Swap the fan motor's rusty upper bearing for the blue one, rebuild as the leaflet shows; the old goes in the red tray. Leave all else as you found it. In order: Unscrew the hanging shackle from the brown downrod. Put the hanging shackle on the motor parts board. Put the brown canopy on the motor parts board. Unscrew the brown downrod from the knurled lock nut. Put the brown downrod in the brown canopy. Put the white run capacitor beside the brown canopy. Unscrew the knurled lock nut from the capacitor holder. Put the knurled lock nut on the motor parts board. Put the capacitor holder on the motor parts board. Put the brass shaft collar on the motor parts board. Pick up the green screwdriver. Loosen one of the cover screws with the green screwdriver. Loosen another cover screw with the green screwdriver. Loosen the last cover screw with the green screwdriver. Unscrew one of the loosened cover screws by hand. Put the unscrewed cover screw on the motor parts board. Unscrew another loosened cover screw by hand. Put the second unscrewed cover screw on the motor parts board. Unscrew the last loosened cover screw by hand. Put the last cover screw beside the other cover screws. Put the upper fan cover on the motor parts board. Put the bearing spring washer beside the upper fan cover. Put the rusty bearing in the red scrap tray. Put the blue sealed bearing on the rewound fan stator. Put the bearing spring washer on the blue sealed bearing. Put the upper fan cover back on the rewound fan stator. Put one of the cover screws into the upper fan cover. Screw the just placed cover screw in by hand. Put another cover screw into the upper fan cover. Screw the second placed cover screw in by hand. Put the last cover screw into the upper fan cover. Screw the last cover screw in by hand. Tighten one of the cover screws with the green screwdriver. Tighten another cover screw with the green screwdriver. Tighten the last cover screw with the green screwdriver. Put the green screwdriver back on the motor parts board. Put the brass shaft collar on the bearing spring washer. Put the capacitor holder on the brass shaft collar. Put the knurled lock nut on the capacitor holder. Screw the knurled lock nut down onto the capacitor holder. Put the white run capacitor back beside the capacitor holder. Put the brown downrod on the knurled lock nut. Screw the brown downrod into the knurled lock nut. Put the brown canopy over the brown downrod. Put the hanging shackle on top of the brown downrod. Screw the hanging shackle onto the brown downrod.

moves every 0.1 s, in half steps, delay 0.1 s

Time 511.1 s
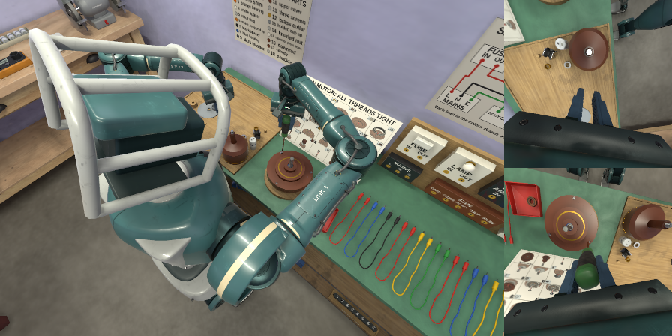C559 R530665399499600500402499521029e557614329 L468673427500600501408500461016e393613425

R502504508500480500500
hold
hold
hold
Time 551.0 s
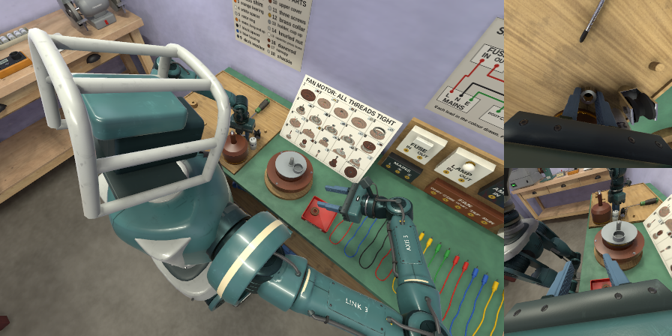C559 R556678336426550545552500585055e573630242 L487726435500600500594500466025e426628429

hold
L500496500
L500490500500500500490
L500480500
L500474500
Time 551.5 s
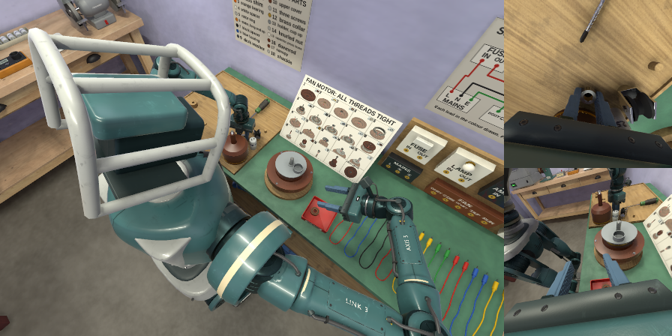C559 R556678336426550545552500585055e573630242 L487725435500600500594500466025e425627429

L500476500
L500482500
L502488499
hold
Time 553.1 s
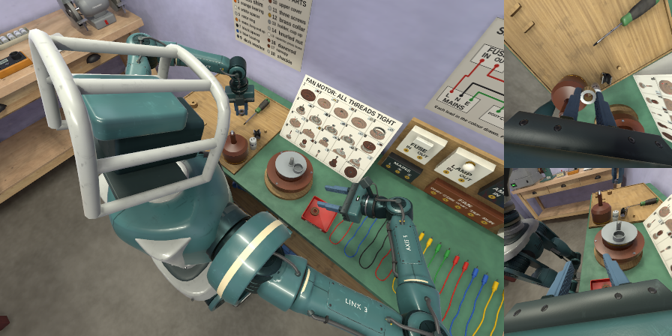C559 R556677336426550545552500585055e573630242 L490679432500600501600500507025e417606428

L564484428498470501500e566476492
L571496421500470500500
L574500418500468500500
L575500415500468500500
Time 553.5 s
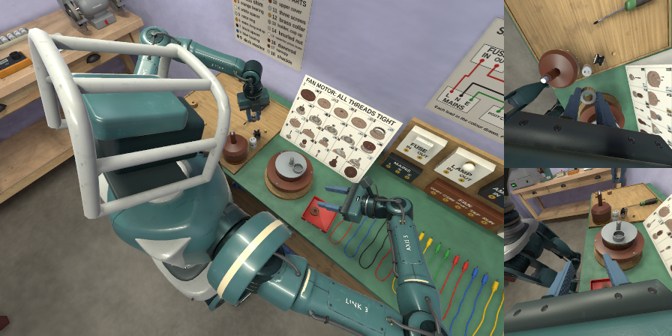C559 R556678336426550545552500585055e573630242 L507677413499600500594500533025e433602426

L574500418499470498500
L572502419499470498500
L572508419500470500500e588496460
L574516418500470500500e588500453
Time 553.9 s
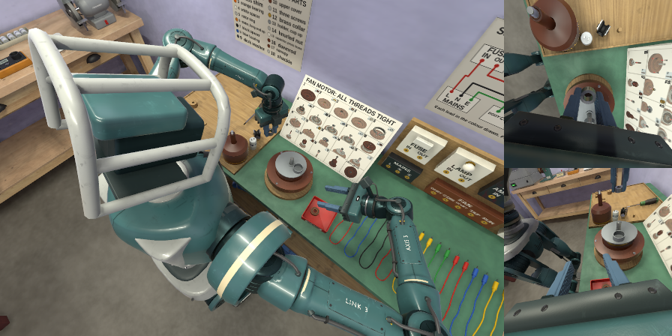C559 R556678336426550545552500585055e573630242 L523678395499600500585500553025e452601419

L571526421500470500500
L565530427499470498500
L551526443499476498500
L534516462501486497500
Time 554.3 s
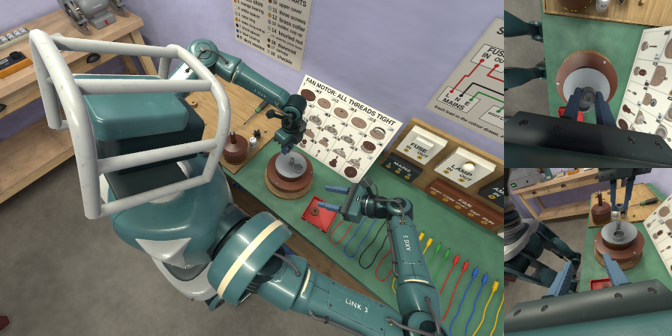C559 R556678335426550545552500585055e573630242 L534684382499600500574501568025e469605409

L517508482501494497500
L504502495500498500500
hold
L500500500
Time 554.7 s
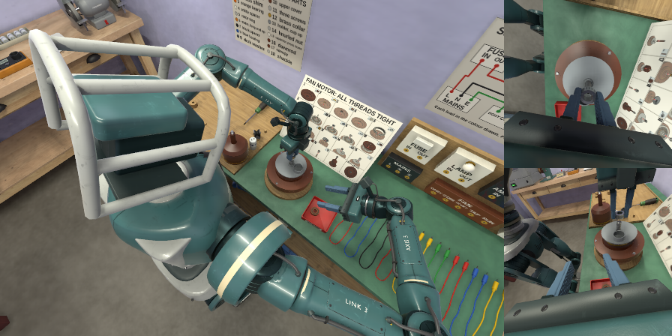C559 R556678336426550545552500585055e573630242 L537685380500600500572500570025e471605407

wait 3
L500500500
L500502500
L502506499
L502510499
L501512497
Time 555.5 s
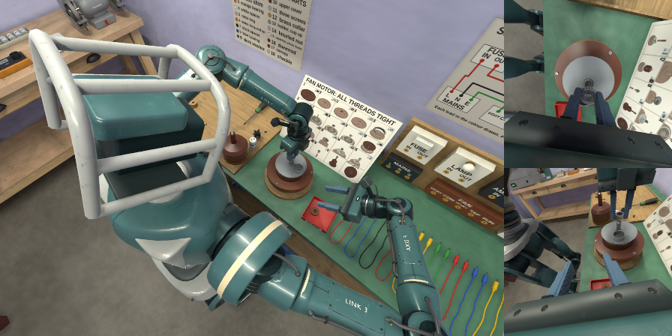C559 R556678336426550545552500585055e573630242 L537686380500600500572500570025e471606407

L501514497
L502520499
L500528500
L500536500
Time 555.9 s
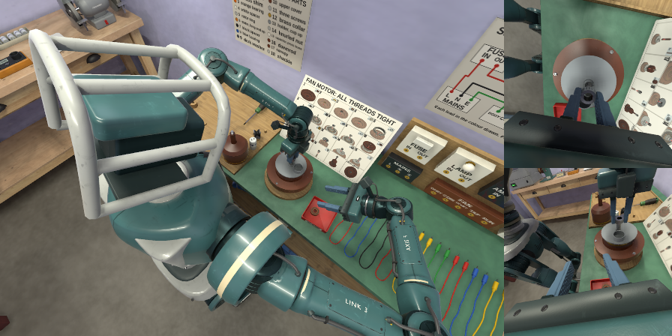C559 R556678336426550545552500585055e573630242 L537690380500600500572500570025e472609406

L500538500
L500528500
L500514500
hold
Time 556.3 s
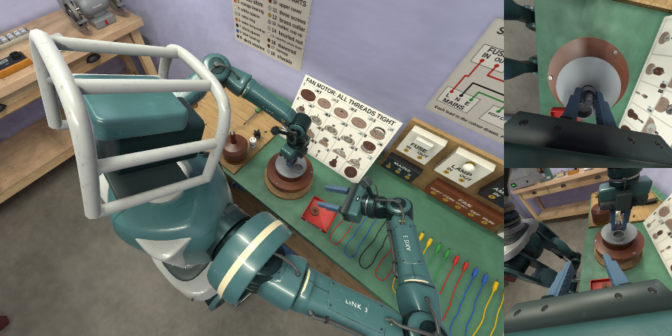C559 R556678336426550545552500585055e573630242 L537696380500600500572500570025e473612406

hold
L499502498500544500500
L499502498500590500500
L500502500500610500500
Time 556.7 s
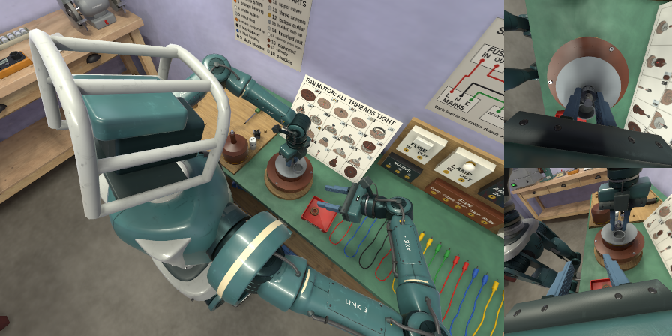C559 R556678336426550545552500585055e573630242 L537696380500600500590500544025e473613406

L500502500500610500500
L500502500500612500500
L500502500500610500500
L500502500500610500500
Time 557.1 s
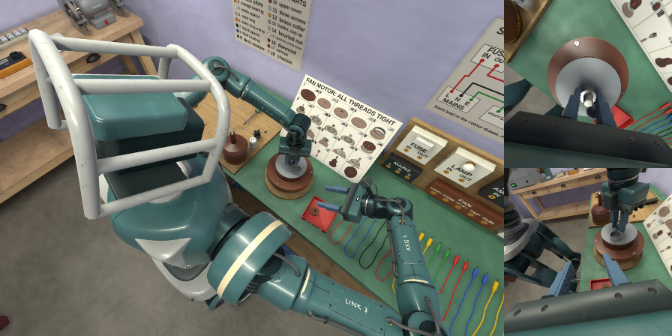C559 R556678336426550545552500585055e573630242 L537696380500600500590500455025e472616408

L502502499500612500500
L502502499500610500500
L502502499497608499500
L502502499497610499500
